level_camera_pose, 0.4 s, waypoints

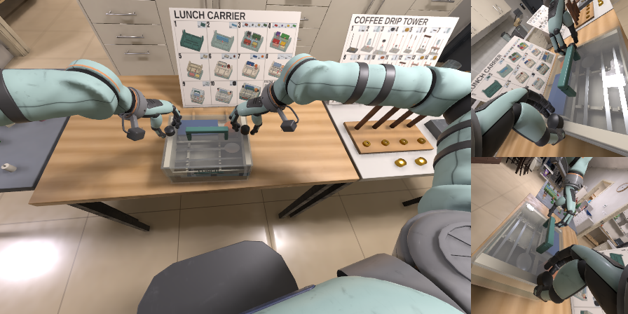R 51 385 316, 1 100 0, -95 1 31, 32, tips 13 17 104, 18 62 105, 3 62 105. L -155 384 305, -1 100 -1, -59 -1 -81, 32, tips 13 -17 104, 18 -61 105, 3 -62 105. Base. Camera 507, 5 86 50, 100 -6 0
R513596329501600500405501531032t500500500i500500500m500500500 L461596326499600499441499419032t500500500i500500500m500500500 B500500500

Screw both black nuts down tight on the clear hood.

R513596329500600500413500450029t500503500i500498500m500498500 L461596327500600499519499402029t500498500i500502500m500502500
